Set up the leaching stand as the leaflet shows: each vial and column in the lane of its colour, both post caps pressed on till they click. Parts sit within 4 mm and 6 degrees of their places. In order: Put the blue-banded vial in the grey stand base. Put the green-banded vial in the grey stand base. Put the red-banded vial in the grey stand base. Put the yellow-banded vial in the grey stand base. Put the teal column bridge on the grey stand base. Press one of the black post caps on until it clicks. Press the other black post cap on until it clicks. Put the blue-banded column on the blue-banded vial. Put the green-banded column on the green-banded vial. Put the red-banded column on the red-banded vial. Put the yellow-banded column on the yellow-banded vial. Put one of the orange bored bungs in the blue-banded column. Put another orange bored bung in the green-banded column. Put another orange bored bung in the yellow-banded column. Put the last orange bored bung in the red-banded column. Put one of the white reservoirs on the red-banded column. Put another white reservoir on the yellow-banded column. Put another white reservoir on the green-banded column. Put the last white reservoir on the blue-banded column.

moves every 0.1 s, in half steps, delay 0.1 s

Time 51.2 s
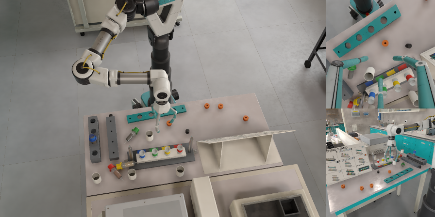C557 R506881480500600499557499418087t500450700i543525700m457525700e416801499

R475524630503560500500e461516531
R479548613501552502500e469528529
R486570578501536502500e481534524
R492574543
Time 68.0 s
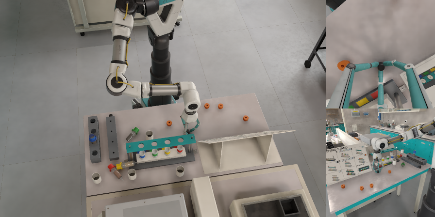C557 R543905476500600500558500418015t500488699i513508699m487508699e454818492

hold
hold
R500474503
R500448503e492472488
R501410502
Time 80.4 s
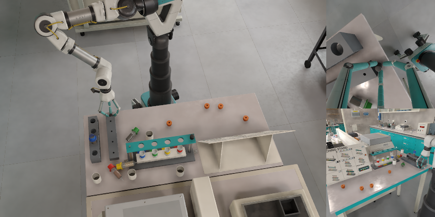C557 R435905504502599488578506563017t500483698i509505697m487510698e374772545

Rt500509498i494497498m508492497
Rt500507498i498499499m505492498
Rt500505499i500500501m504493499
Ri500499500
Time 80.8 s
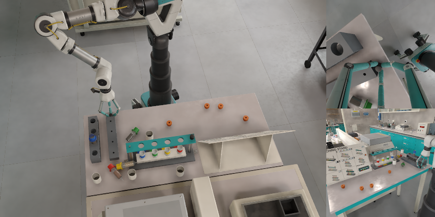C557 R435905504502599488578506563015t500484698i507505697m486510699e374772545

Rm505492498
Rt500504499i501500500m503493498
R507496505t500503499i502501500m502494498
R516494510t500504499i501500500m503494498
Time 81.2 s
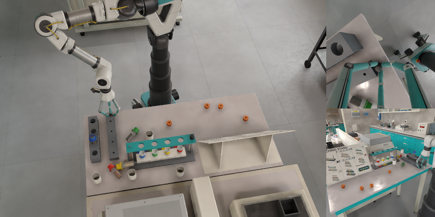C557 R435905504502599488578506563016t500483699i508505697m485509699e374772545

R531492515
R547494515
R557496511i499500500
R563498509t500505499m505494498
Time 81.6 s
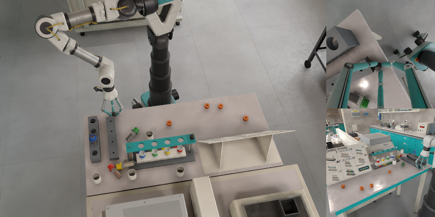C557 R442905506502599488578506563017t500483699i509505697m485509699e375775542

R559500507i499499500
R549502505i499499500m505493498
R537502503
R523500502
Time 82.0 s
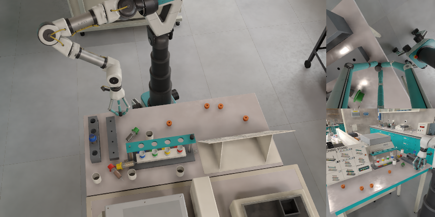C557 R450905507502599488578506563016t500483699i508504697m485509699e378780537

Ri499499500m506493498
Rt500506498i498499499
hold
Rm506492497
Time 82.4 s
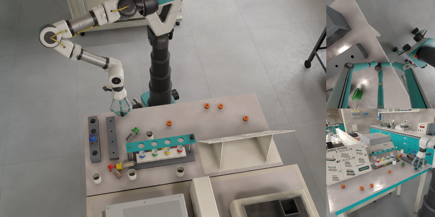C557 R451905507502599488578506563015t500483699i507504697m485509699e378781536

hold
Rt500505499i501500500m506493498
R501500502
R501502502
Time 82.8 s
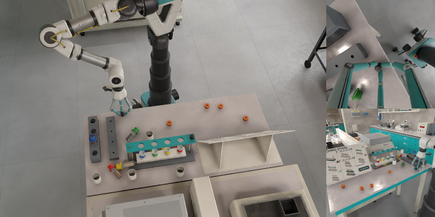C557 R451905507502599488578506563016t500483699i508504697m485509699e378781536

R503504503t500504499i499500500m504495498
Rt500501499m501498499
Rt500499500i500501500m499500500
Rt500499500i502501500m499501500
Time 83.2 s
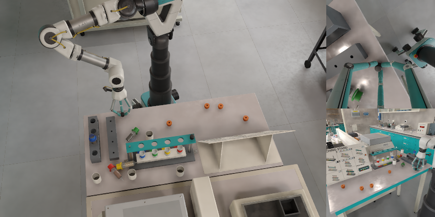C557 R451906507502599488578506563017t500482699i507505697m484509699e378782535

Rt500498500m498501500
Rt500498500i503501500m498501500
Rt500495500i506504501m496502500
Rt500497500i509505501
Rt500498500i508505502
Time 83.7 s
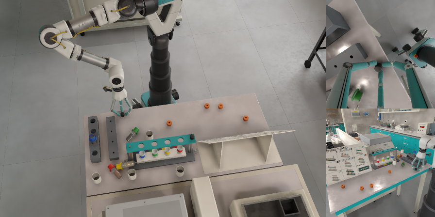C557 R451906507502599488578506563026t500478699i513507697m481511699e378782535

Ri506503501
Ri503502501
hold
Rt500499500
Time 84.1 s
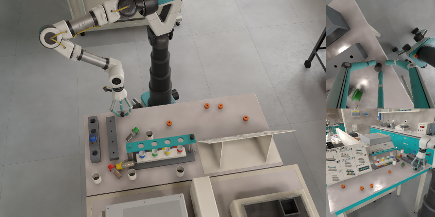C557 R451906507502599488578506563034t500476699i520512699m480512699e378782535

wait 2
R502496499503502500500
R503496495507502502500
R504494489511500504500
R504494486515500503500
R505494488515500503500
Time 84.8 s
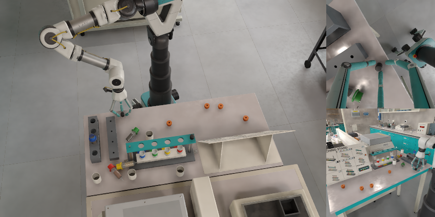C557 R452906506501600492578504562034t500476699i520512699m480512699e379783534

R505494490513500502500
R505494496510500502500
hold
hold
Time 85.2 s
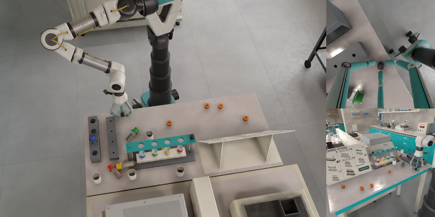C557 R452905504500600500578500563034t500476699i520512699m480512699e380784532

R501498502500500500500t500501500i499499500m502499500
Rt500504500i497498500m504498500
hold
Rt500503500i497498500m504498500
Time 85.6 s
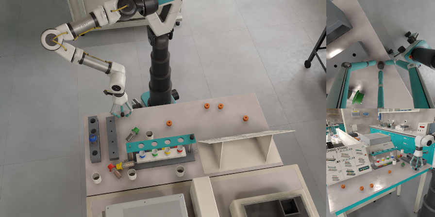C557 R452905504500600500578500563029t500479699i518510699m482510699e380784532

Rt500503500i497498500m504498500
Rt500503500i497498500m504498500
Rt500503500i497498500m504497500
Rt500503500i496498500m504497500
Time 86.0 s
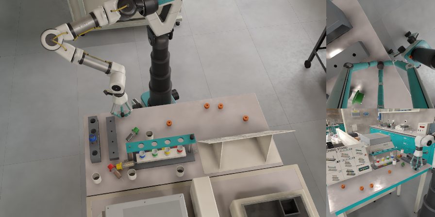C557 R452905504500600500578500563020t500483699i515508699m487508699e380784532

Rt500499500i500501500m500499500
Rt500506498i491495497m509495496
Rt500514495i482490492m519490492
Rt500520493i475485489m526486488
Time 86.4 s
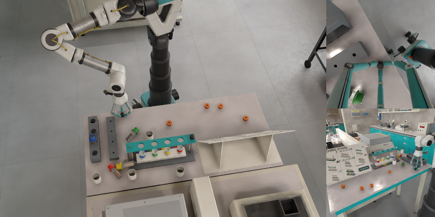C557 R452905504500600500578500563017t500484698i513507699m489507699e380784532

hold
Ri476486489m524486489
hold
Rm523487489
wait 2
R503474500
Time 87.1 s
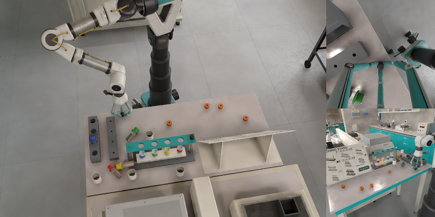C557 R452905504500600500578500563015t500485698i513507699m490506699e380784532

R503450492498504501500
R510430462498514501500
R518424432498524501500
R526422404498534504500
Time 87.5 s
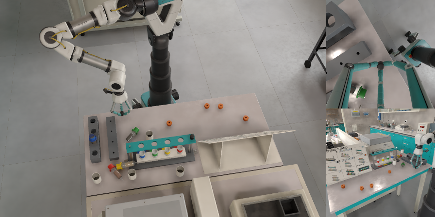C557 R453898501500600499581501559015t500485698i513507699m490506699e380781533

R530422390498538504500
R531422386498540504500
R530422385497540503500
R530422385497540503500
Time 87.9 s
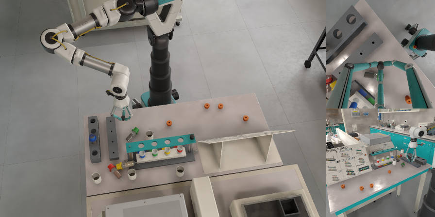C557 R457885483497600499591503541015t500485698i513507699m490506699e384784526

R530422385497540503500e544510441
R530422385497540505500e549504437
R530422385497540505500
R530422385497540505500
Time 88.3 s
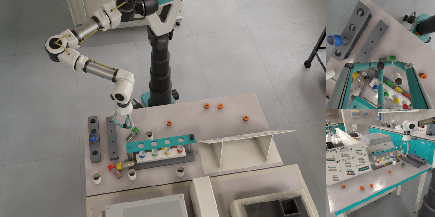C557 R461873463495600498598505519015t500485698i513507699m490506699e392786515

R531422386495540504500
R530422387495540504500
R528430392495538504500
R524462414497530503500t500517494m524488489
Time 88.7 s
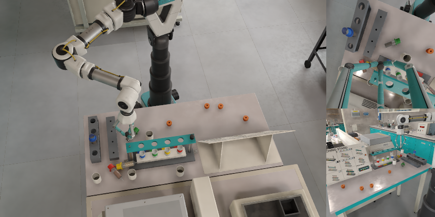C557 R466861443493600498600507496015t500485698i513507699m490506699e404786504

R516498442497522503500
R508514469
R502512487
hold
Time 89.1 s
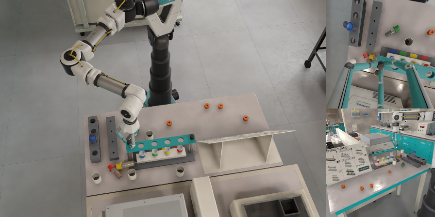C557 R468860433491600499598509483015t500485698i513507699m490507699e410787500

R501500502
hold
hold
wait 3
R501496504
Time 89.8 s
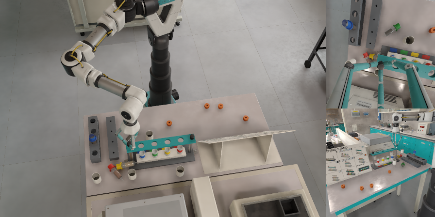C557 R468860432491600498598509483015t500485698i513507699m490507699e410787500

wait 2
R500498506500500494500
R497504505500500484500
R495508504500500482500
R495510504
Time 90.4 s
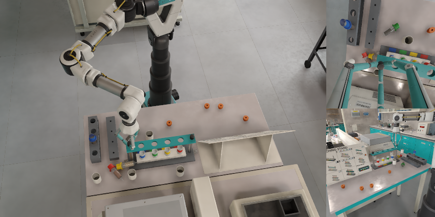C557 R468861433497600498599503483015t500485698i513507699m490507699e407787502

R498510501i475486488
R501512502500500497500
R503512503
R501512504
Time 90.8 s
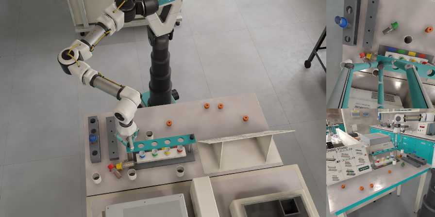C557 R468863433500600498599500483015t500485698i513507698m490507699e406788502

R501512504
R501512504
R501512504
R501512504
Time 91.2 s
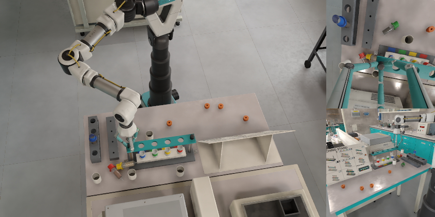C557 R468865433500600498599499483015t500485698i513507698m490506698e406789502

R501514504
R501514504
R501510504
R501506504
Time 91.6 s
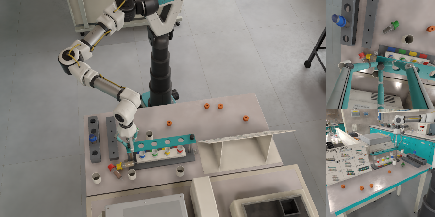C557 R468866432500600498599499483015t500486698i513507698m490506698e406789502

R501504504
hold
hold
R500498503500500500500
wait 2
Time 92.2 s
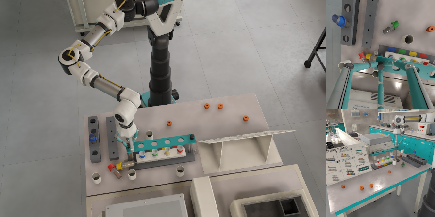C557 R468865432500600498599499483015t500486698i513507698m490506698e406789502

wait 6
Rt500508498i487493496m512494496
Rt500499500i500500501m500500501
Ri501500500m499500500
R500498503t500499500i501501500m499501500
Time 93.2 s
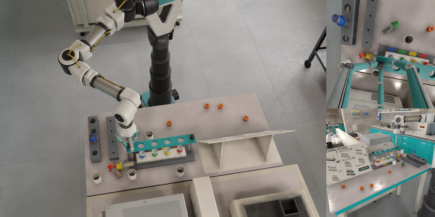C557 R468865432500600498599499483018t500484698i515508699m488507699e406789502

Rt500499500i501501499m499501499
Rt500497500i502501500m498501500
R503496503t500492500i506503500m492505500
Rt500494501i506504501m492504501
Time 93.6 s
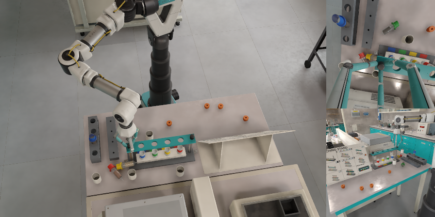C557 R468865432500600498599499483025t500480698i517510699m485509699e406789503

R503496503t500496501i504503501m493503500
Rt500498501m497501500
hold
hold
R498480507
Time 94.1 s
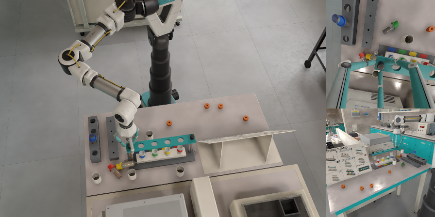C557 R468865432500600498599499483037t500475699i521513699m478512699e406789502

R491466511t500497500i503501500m497502500
R461466523500502500500
R428478536500504500500i503501500
R400494546503506500500t500499500i501501500
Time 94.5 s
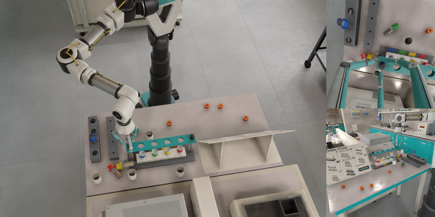C557 R463861435500600498598499482043t500472699i524514700m476514699e401787506

R388504554503506500500
R385508554503506500500
R384508555
R384506555501506502500
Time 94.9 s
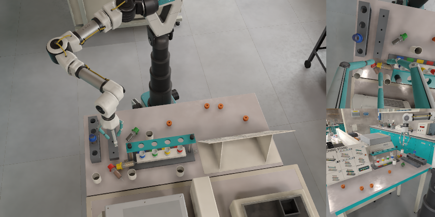C557 R444863443500600499598500479044t500472699i524514700m476514699e389783518

R384508555503506500500
R385510554503506500500
R391516551503506500500
R418530539500504500500
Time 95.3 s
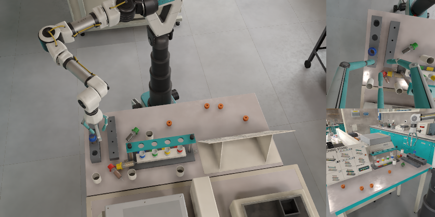C557 R425865452500600500597500476044t500472699i524514700m476514699e380778532

R450542527
R478536514
R492522507
hold
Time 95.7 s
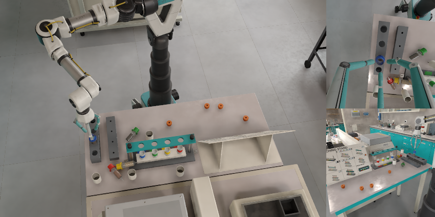C557 R418871455500600500597500475044t500472699i524514700m476514699e378776535

hold
hold
hold
R503518503
R501538504
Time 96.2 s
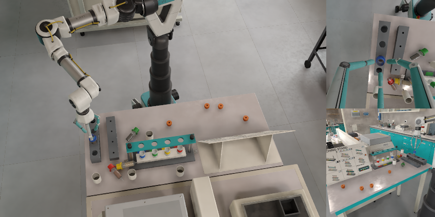C557 R418871455500600500597500475044t500472699i524514700m476514699e378776535

R500552503
R500550503
R501532502
R501516504
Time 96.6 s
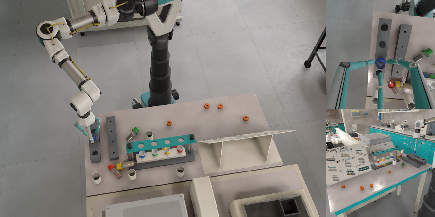C557 R418879455500600500597500475044t500472699i524514700m476514699e379778534

hold
Rt500502500i498499500m502499500
Rt500505500i496497500m504498500
Ri496497500
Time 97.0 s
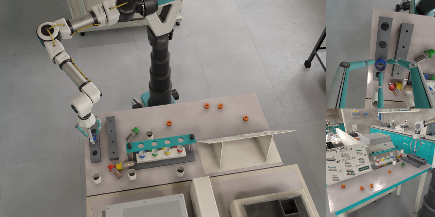C557 R418881455500600500597500475042t500473699i524514700m476514699e379778534

Rt500505500i496497500m504498500
Rt500505500i495498500m504498500
Ri495498500
Rt500504500i496498500m503498500
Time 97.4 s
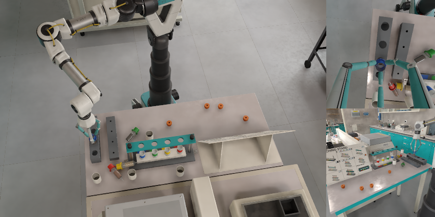C557 R418881455500600500597500475028t500480699i518510699m482511699e379778534

Rt500504500i496497500m503498500
Rt500499500i500499500m504498500
Rt500503499i495497498m504498499
Rt500508497i489494496m509495497
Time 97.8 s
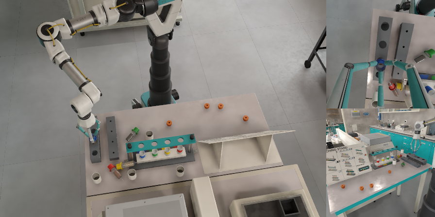C557 R418881455500600500597500475025t500481700i517509700m483510700e379778534

Rt500514496i483491494m514492495
Ri484491494m514491494
Rt500511496m515491494
hold
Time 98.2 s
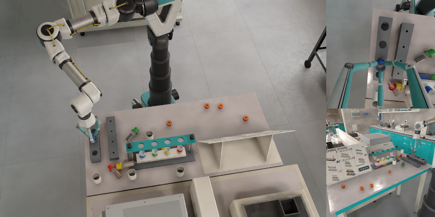C557 R418881455500600500597500475022t500483699i514509699m484509699e379778534

Ri485490494
hold
hold
R501474504
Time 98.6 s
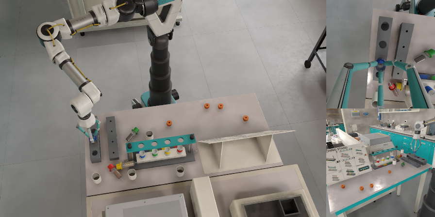C557 R418881455500600500597500475022t500483698i514509699m484509699e379778534

R501448504
R503424503
R503412503
R506398500
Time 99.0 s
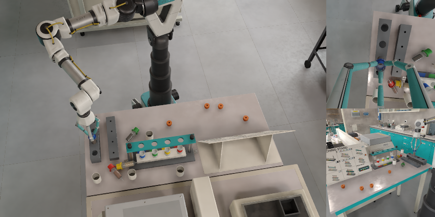C557 R418873455500600500597500475022t500483698i514509699m484509699e378776536

R516386497
R546390489
R580402479
R610420471
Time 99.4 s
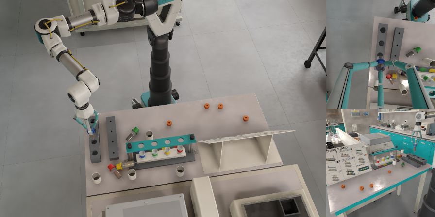C557 R422856454500600500597500475022t500483698i514509699m484509699e379776534

R625430464500500500500
R630436464
R630438464499502498500e563514411
R630438464t500510497m515492494
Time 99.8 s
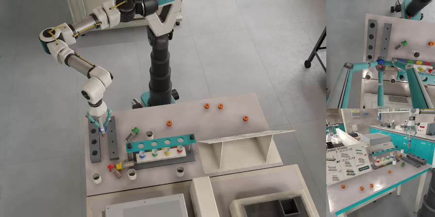C557 R442844447500600500597500475022t500483698i514509699m484509699e388780519

R630438464499500498500
R633438465
R632444466497500497500
R627464467
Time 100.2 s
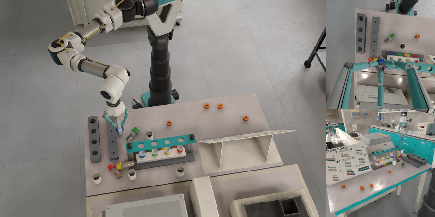C557 R463835441501600499597499475022t500483698i515509699m484509699e402781505

R616492469
R582530479
R546554489e522514486
R517550498e504514499
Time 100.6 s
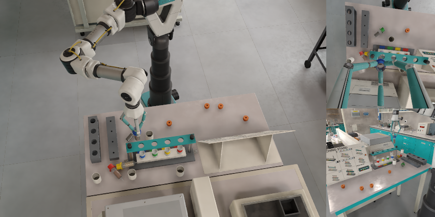C557 R481835435502600499597498474022t500483698i515509699m484509699e413783497

Re495510504
hold
R501502504
hold
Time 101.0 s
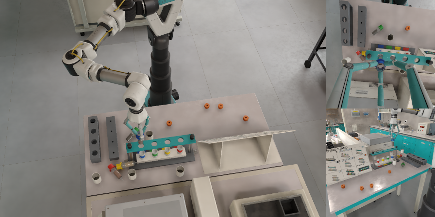C557 R482840435502600498597498474022t500483698i515509699m484509699e413784497

hold
R501508504
R501520504502500499500
R501530504
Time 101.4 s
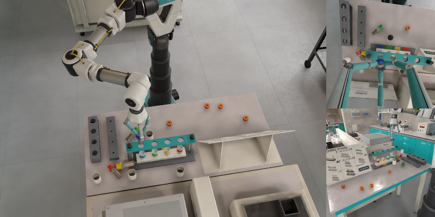C557 R482842435502600499597497474022t500483698i515509699m484509699e413785497

R501530502
R501526502
R501522504
R501520504
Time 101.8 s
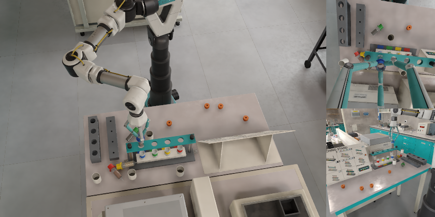C557 R482847435503600499597497474022t500483698i515509699m484509699e413786498

R501518504
R500520503
R503526503
R503532503
